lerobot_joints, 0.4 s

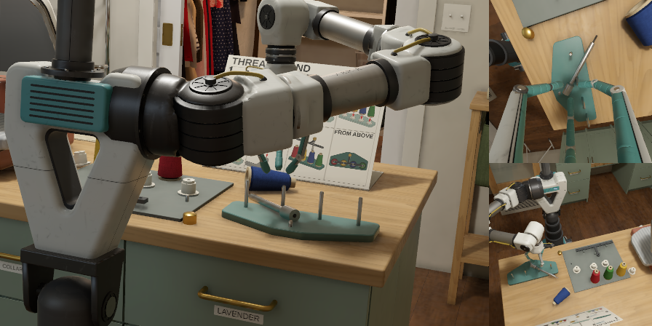R joints 110 49 -92 103 -78 102 -80, 473 -190 1016, -6 -6 -100, 70 -72 1, 36, tips 0 -24 200, 21 12 200, -21 12 199. Torso joints 297. Base. Camera -1018 -604 1414, 92 30 -25, 32 -94 6
{"j1.pos": 110.1, "j2.pos": 49.3, "j3.pos": -92.2, "j4.pos": 103.2, "j5.pos": -77.7, "j6.pos": 101.9, "j7.pos": -79.8, "grip.pos": 20, "thumb_x.pos": 0.0, "thumb_y.pos": -24.1, "thumb_z.pos": 199.7, "index_x.pos": 21.1, "index_y.pos": 12.2, "index_z.pos": 199.6, "middle_x.pos": -20.9, "middle_y.pos": 12.1, "middle_z.pos": 199.4, "t1.pos": 297.1, "forward.pos": 0.0, "left.pos": 0.0, "turn_left.pos": 0.0}

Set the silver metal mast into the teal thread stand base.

{"j1.pos": 110.1, "j2.pos": 44.4, "j3.pos": -95.8, "j4.pos": 96.5, "j5.pos": -76.3, "j6.pos": 99.5, "j7.pos": -44.9, "grip.pos": 20, "thumb_x.pos": 0.0, "thumb_y.pos": -24.2, "thumb_z.pos": 199.7, "index_x.pos": 21.0, "index_y.pos": 12.0, "index_z.pos": 199.5, "middle_x.pos": -21.1, "middle_y.pos": 12.3, "middle_z.pos": 199.1, "t1.pos": 297.5, "forward.pos": 0.0, "left.pos": 0.0, "turn_left.pos": 0.0}
